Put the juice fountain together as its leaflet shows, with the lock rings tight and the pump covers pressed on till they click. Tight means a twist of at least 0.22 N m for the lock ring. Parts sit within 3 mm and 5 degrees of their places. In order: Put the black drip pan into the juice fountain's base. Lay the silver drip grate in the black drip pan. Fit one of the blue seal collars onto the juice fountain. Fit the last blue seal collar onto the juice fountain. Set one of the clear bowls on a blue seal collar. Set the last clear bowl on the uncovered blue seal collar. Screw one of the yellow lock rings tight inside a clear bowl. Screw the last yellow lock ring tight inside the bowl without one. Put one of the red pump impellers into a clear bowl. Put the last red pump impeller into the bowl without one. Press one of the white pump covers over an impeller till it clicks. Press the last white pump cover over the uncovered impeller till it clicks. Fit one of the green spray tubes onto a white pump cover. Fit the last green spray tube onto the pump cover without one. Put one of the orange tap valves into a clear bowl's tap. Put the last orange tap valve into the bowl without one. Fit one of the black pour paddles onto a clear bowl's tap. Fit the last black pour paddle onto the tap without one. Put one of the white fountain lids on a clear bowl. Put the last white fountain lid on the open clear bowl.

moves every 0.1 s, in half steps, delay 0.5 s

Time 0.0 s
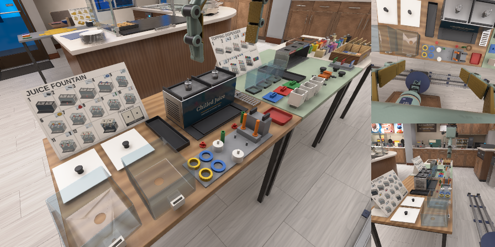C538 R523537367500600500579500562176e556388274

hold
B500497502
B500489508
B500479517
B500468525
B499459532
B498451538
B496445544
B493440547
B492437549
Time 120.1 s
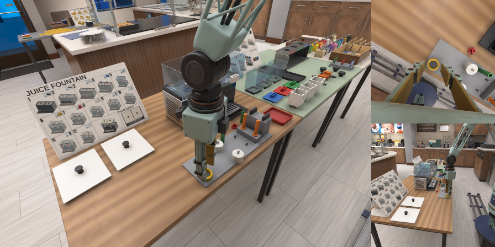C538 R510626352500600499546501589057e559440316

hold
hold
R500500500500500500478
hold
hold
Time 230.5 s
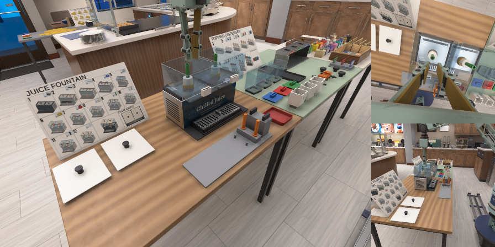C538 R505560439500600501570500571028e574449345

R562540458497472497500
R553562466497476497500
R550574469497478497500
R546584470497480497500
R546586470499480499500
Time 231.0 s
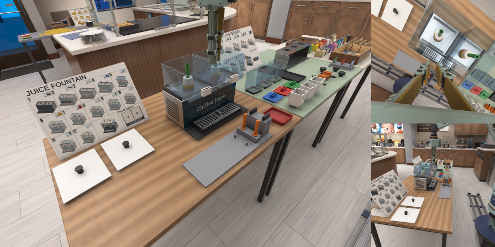C538 R526559425499600501543499590021e588434332

R544582471499480499500
R544580471500480500500
R538578474501482499500
R532566479501486499500
R519548488499492499500
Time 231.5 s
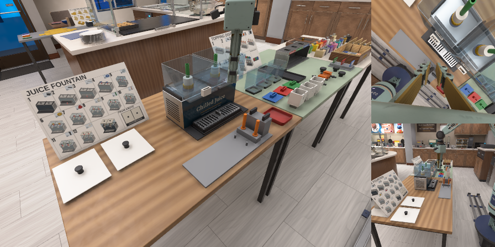C538 R541577415499600500520500598021e594431330

R510528494499496499500
R503512497
hold
hold
R500506500
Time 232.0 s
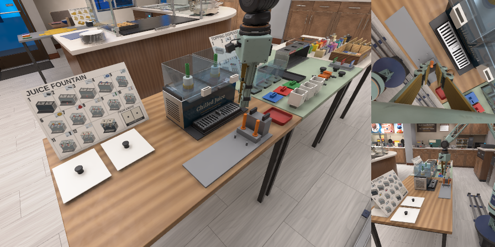C538 R552599408499600500503500600021e595433334

R500512500
R500522500
R500530500
R500534503
R500530500
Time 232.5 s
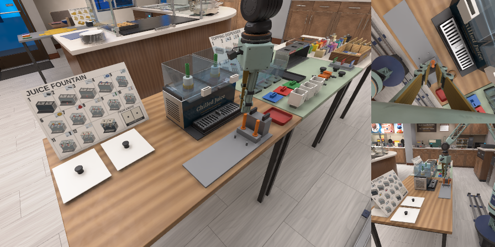C538 R553603407500600500501500600021e594434336

R500518500
R500510500
hold
R500502500
hold
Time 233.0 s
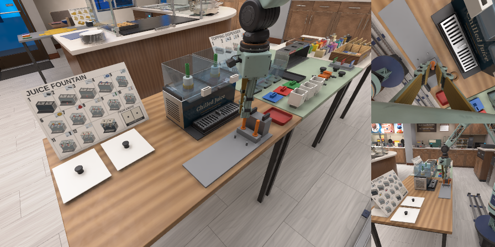C538 R553609408500600499501501600021e592437339

R500500500500500500479
hold
hold
hold
hold
hold
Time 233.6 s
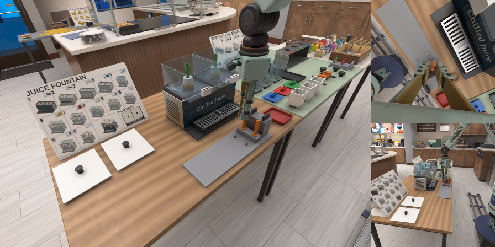C538 R553612408500600500501500600021e591438341

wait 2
R500492500
R500482500
R500466500
R499452501500502500500
R500442503
R498440510499504499500
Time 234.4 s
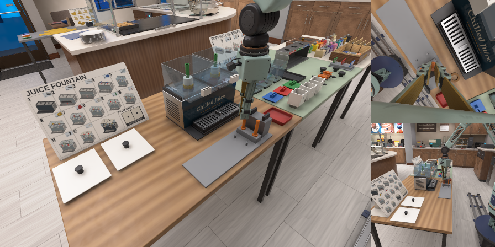C538 R553612408500600500501500600012e591438341

R496432522499512499500
R492424536499520499500
R490416546500526500500
R488412553500528500500
R488410556500530500500
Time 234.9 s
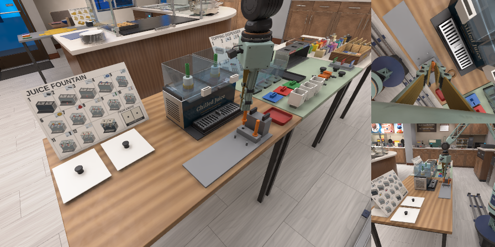C538 R553600408500600500502500600012e594433335

R487412557500530500500
R487410557500530500500
R487412557500532500500
R488412556500532500500
R488412559500530500500
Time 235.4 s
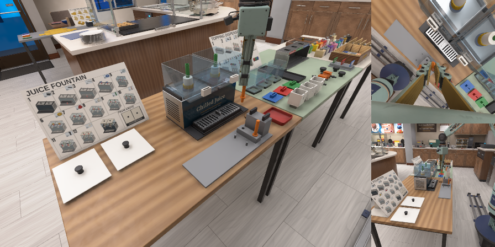C538 R551577419500600500524500597012e598430331

R488420559501530499500
R487436560501532499500
R485460561500534500500
R487486560500532500500
R490524549501526501500
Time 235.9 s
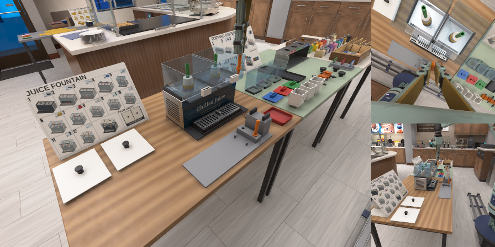C538 R547552435500600499552501586012e599432334

R492550534503518500500
R495572518
R497586505503502500500
R500584500
R500576500
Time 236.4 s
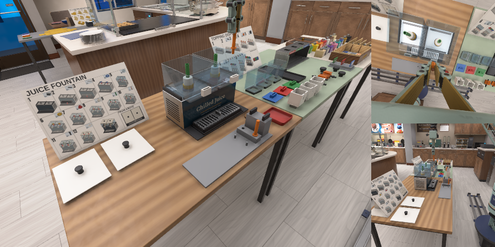C538 R544540451500600499575501567012e596439345

R500564500
R500550500
R501532499
R500518500
R500508500
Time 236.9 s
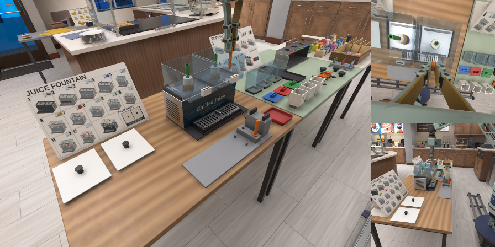C538 R543560454500600499578500562012e593445351

hold
R500500500
hold
hold
R500504500
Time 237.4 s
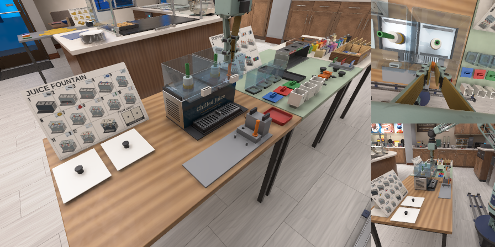C538 R543570454500600500578500562012e592447353

R500508500
R500512500
R500512500
R500510500
R500510500
R500510500
R500512500
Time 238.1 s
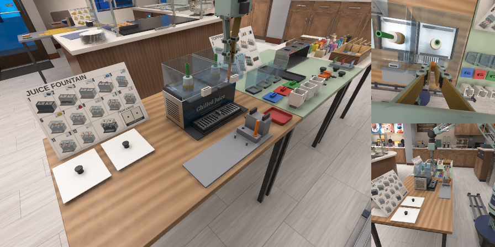C538 R543571454500600500578500562012e592447354

R500512500
R500512500
R500510500
R500510500
R500510500
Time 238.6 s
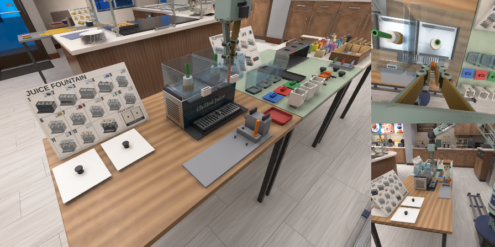C538 R543574454500600500578500562012e591448354

R500510500
R500500500
hold
hold
hold
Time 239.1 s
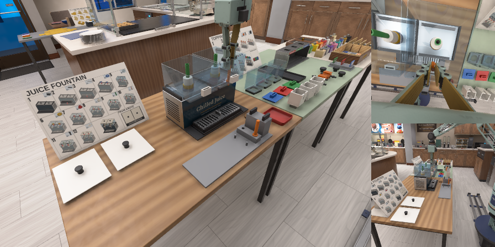C538 R543577454500600500578500562012e591449355

hold
hold
R500500500500500500510
hold
hold
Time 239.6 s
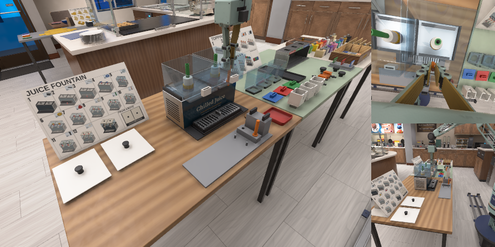C538 R543577454500600500578500562012e591449355

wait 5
R500488500
R500472500
R501448499
R500434497
R504432486500494500500
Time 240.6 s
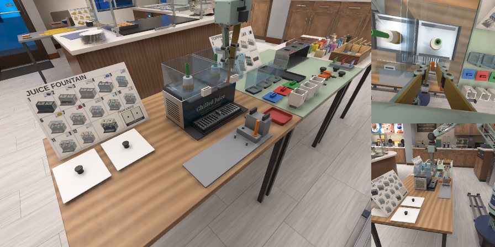C538 R543577454500600500578500562022e591449355

R509444471500488500500
R517468450500480500500
R522488435499472499500
R525510426499468499500
R524530425497466500500
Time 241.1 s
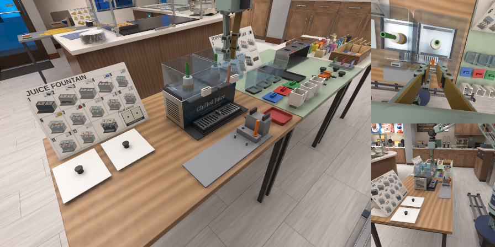C538 R543565453500600500578500563022e592446352

R524548425497466500500
R523562426497468500500
R523568426497470497500
R522566429497470497500
R522568429497468500500
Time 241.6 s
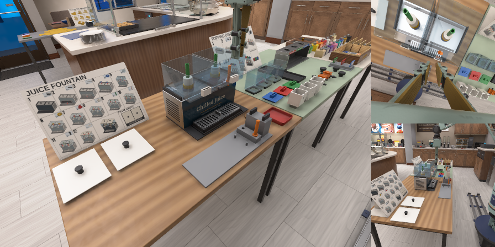C538 R549561437500600501561499580022e598435339

R525568429497468500500
R525566429499470499500
R524566431499472499500
R520564439497474500500
R516558451497478500500
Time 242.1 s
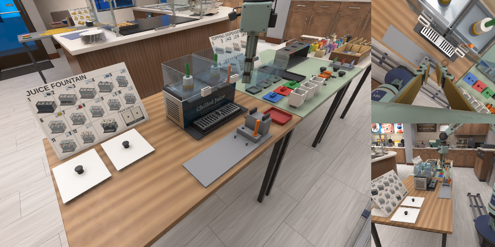C538 R554577419500600501536499593022e600429330

R509542468497486500500
R505526485
R502510496
R500502500500500500500
hold
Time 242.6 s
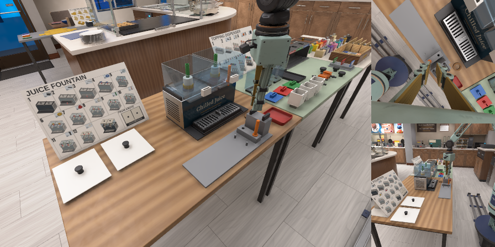C538 R561598399500600501506499600022e601427327

hold
R499504501
R499512501
R500524500
R500530500
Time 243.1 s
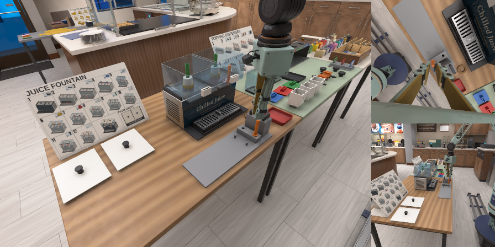C538 R562603396500600500501500600022e599428328

R500532500
R499528499
R500520497
R501512499
hold
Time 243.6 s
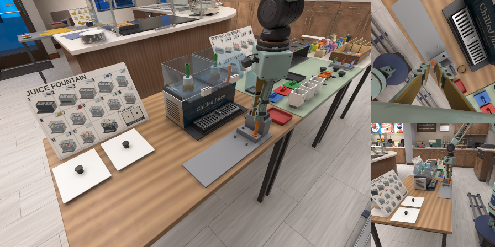C538 R562606396500600500502500600022e598429330

hold
R500500500500500500478
hold
hold
hold
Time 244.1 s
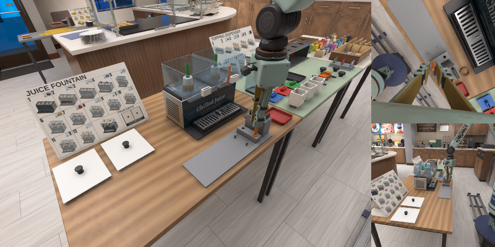C538 R562612396500600500502500600022e596432334

hold
hold
hold
hold
R500492500
R500482500
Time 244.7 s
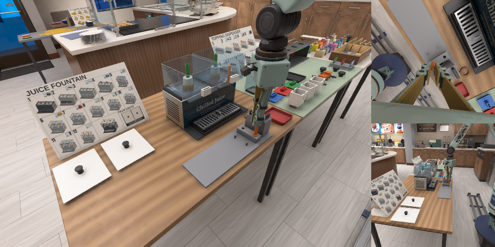C538 R562612396500600500502500600012e596432334

R500466500
R499456501
R497448500
R493444504499504499500
R481438512499510499500
R468434521497516500500
R453430528499522501500
R446424535500526500500
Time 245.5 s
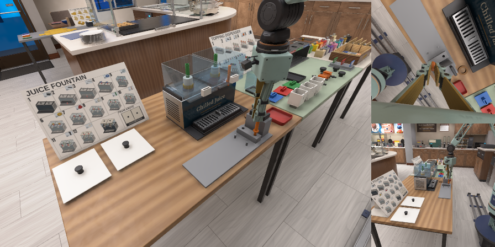C538 R562605396500600501502499600012e598429330

R441422536500528500500
R440424538500528500500
R441426536499528501500
R441426536500528503500
R441424536501528501500
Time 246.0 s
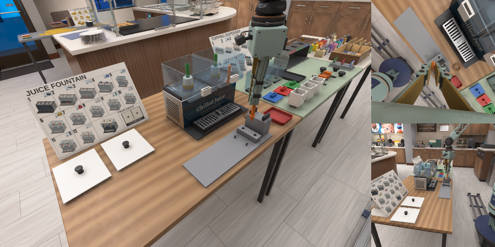C538 R555587400500600500513500599012e600425323

R441422536501528501500
R441424536500528500500
R440428538500528500500
R438432539501528501500
R438442539500530503500
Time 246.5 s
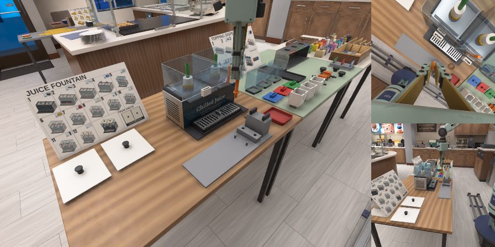C538 R539566409501600499539500592012e596426322

R440466538500530503500
R441494536501528501500
R455526527501520501500
R471554518501514501500
R487576512
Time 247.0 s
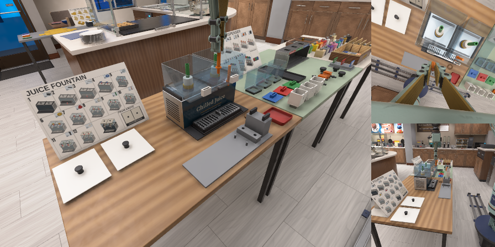C538 R523545419501600500562499578012e589431326

R496584504
R500580500
R501572499
R503560500
R501544501
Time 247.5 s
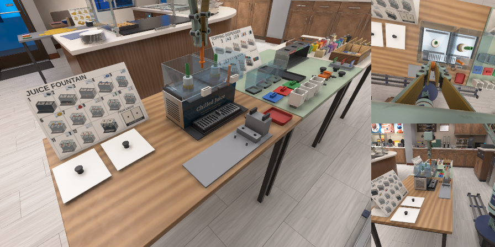C538 R510545427501600499578500562012e579440335

R500528500
R500518500
R501510499
hold
hold
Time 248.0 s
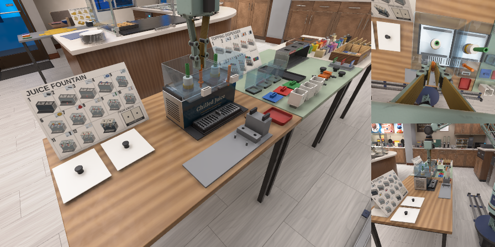C538 R510566428500600499579500562012e577443339

hold
hold
R500504500
R499508501
R499510501
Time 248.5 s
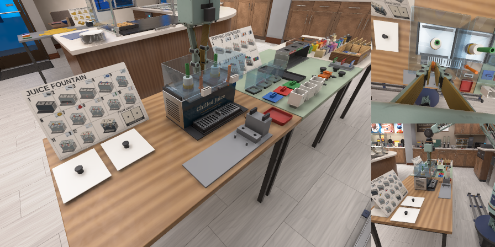C538 R510570427500600500579500562012e576444339

R500510500
R500512500
R500512500
R500510500
R500510500
R500510500
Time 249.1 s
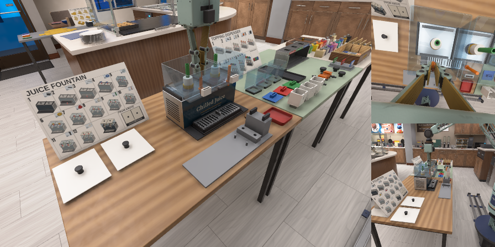C538 R510572428500600500579500562012e576444340

R500512500
R500510500
R500510500
R501510499
R500510500
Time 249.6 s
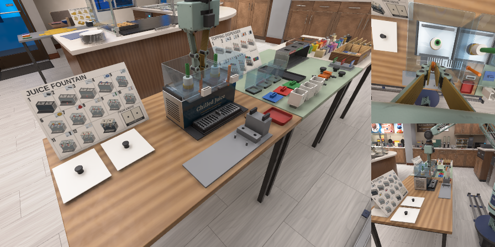C538 R510575428500600500579500562012e575445341

R500500500
hold
hold
hold
hold
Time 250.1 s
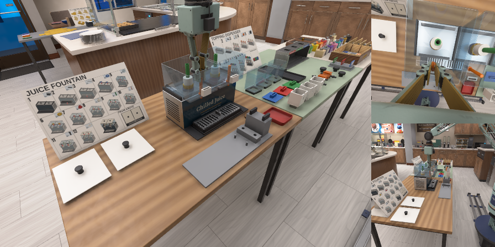C538 R510577428500600500579500562012e575446341

hold
R500500500500500500510
hold
hold
hold
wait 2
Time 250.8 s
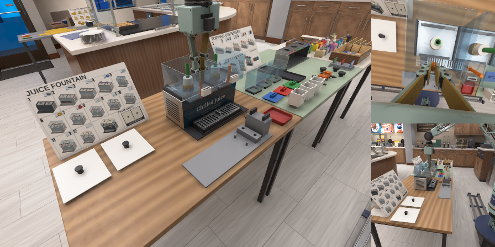C538 R510577428500600500579500562012e575446341

R500486500
R500470500
R501446499
R504430499
R519430494
R538446485501500501532
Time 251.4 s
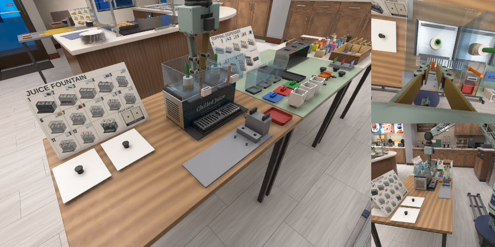C538 R510577428500600500579500562022e575446341

R562474477503500503500
R580496469503500503500
R585522467503500503500
R585540467504500502500
R584552468503500500500
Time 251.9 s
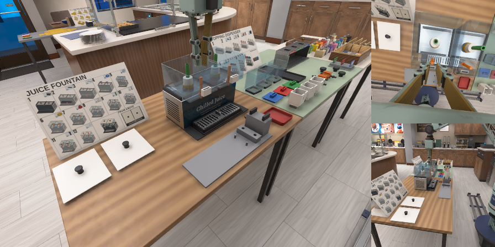C538 R512561427500600501579500562022e579441337

R582560469503500500500
R580562469503500500500
R581560468503500500500
R580560469503500500500
R580562469503500500500
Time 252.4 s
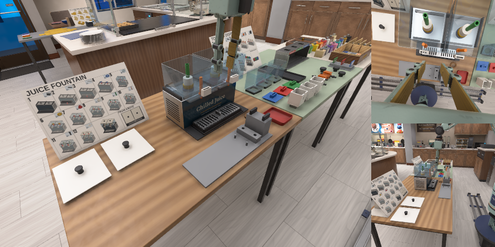C538 R534566418496600505579500562054e594429326

R578562468503500500500
R578560468503500500500
R571558471503500500500
R558554478
R536542486
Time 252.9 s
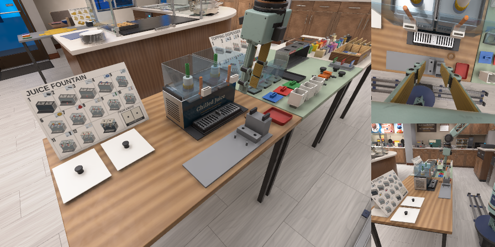C538 R555581410493599508578501562054e604424322

R517526492500500497500
R506510497
hold
hold
hold
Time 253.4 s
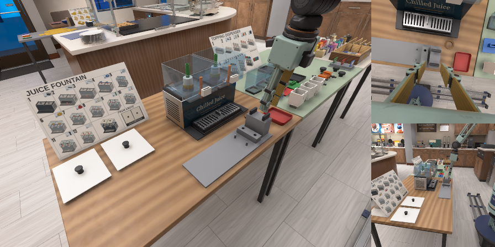C538 R575599402490599511578501562054e611423324

R500508500
R500514500
R499524501
R500532500
R500536500
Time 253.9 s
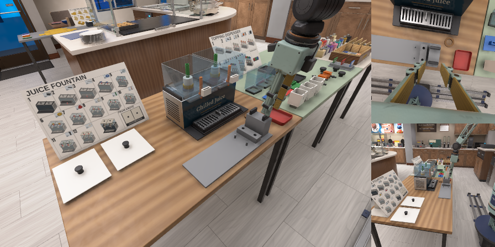C538 R577601402491599511578500562054e611424326

R500530500
R500520500
R500512500
hold
hold
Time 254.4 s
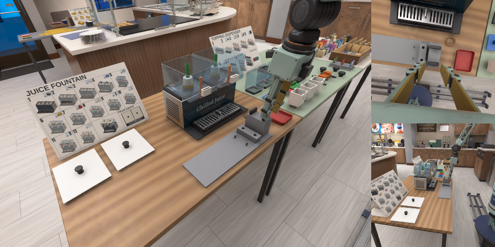C538 R577608402492599511578500562054e609426330

hold
R500500500500502500476
hold
hold
hold
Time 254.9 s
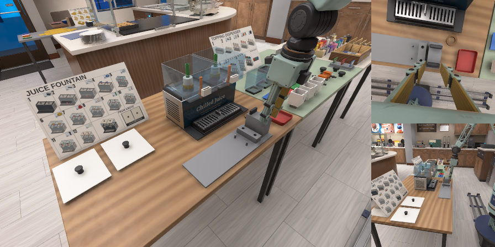C538 R577612402492599511578500562054e608429333

hold
hold
hold
hold
R500486500
R500470500
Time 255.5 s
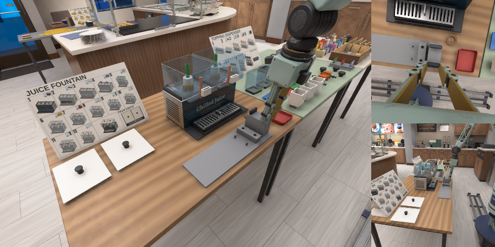C538 R577612402492599511579500562041e608429333

R500444500
R500426500
R500414500
R497412503
R491414514
R484416527
R473422545
